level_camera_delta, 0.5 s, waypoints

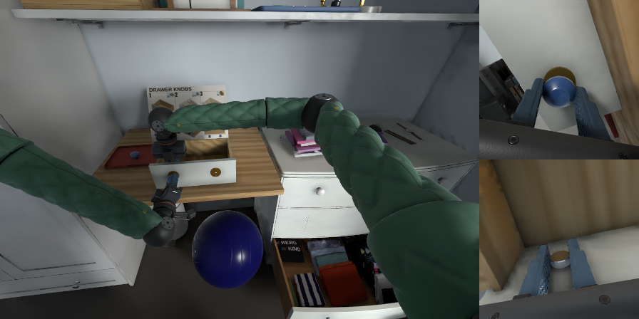R -255 465 581, 0 100 0, 99 0 13, 22. L -248 467 520, -12 0 99, -61 79 -7, 37. Base. Camera 533, 0 58 81, 100 0 0

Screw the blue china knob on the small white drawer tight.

R499500500500500500478 L500499500500500500515 B500500500
